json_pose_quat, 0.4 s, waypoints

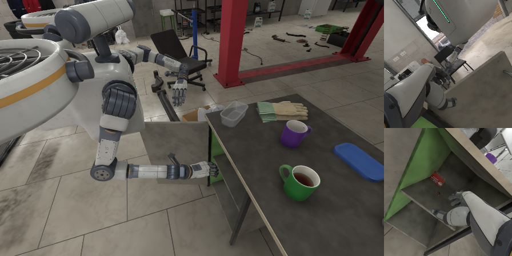R 334 -210 159, 35 3 -94, 93 10 35, 50, tips 55 40 119, 23 110 121, 4 101 128, -14 93 123, -29 84 108. L 287 152 373, -21 -45 -87, 37 79 -50, 50, tips 15 -14 124, 21 -79 125, 4 -79 125, -12 -80 122, -27 -82 109. Camera 165 -668 922, 17 72 -67, 96 -28 -5
{"right": {"position": [0.334, -0.210, 0.159], "rotation": [0.120, 0.658, 0.732, 0.131], "gripper": 0.050, "thumb": [0.055, 0.040, 0.119], "index": [0.023, 0.110, 0.121], "middle": [0.004, 0.101, 0.128], "ring": [-0.014, 0.093, 0.123], "little": [-0.029, 0.084, 0.108]}, "left": {"position": [0.287, 0.152, 0.373], "rotation": [0.054, -0.208, -0.943, 0.252], "gripper": 0.050, "thumb": [0.015, -0.014, 0.124], "index": [0.021, -0.079, 0.125], "middle": [0.004, -0.079, 0.125], "ring": [-0.012, -0.080, 0.122], "little": [-0.027, -0.082, 0.109]}}

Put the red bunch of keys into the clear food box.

{"right": {"gripper": 0.028, "thumb": [0.061, 0.101, 0.075], "index": [0.027, 0.142, 0.097], "middle": [0.004, 0.150, 0.106], "ring": [-0.018, 0.142, 0.101], "little": [-0.038, 0.116, 0.092]}, "left": {"thumb": [0.015, -0.015, 0.124], "middle": [0.004, -0.080, 0.125], "little": [-0.027, -0.083, 0.109]}}
